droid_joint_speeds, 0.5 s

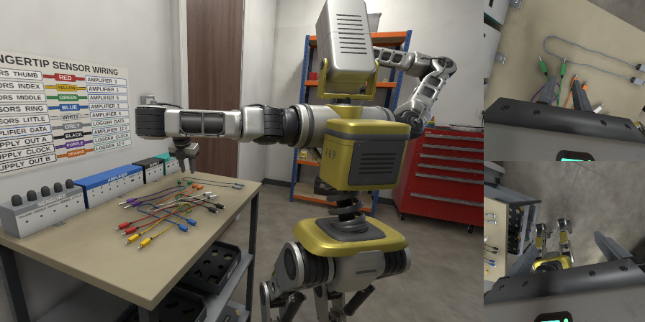R joints 151 47 -108 114 -42 101 -115, 290 -180 352, 0 0 -100, 0 -100 0, 110. L joints 67 94 -75 107 93 -64 -11, 392 446 75, 29 -13 -95, -40 -91 1, 31. Torso joints 373. Base. Camera -596 425 388, 94 -20 -27, -20 -98 4

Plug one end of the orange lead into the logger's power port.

[0.00, 0.00, 0.00, 0.00, 0.00, 0.00, 0.00, 0.00, -0.08, 0.20, -0.10, 0.25, 0.03, 0.23, -0.14, 0.72, 0.000, 0.000, 0.000, 0.000]
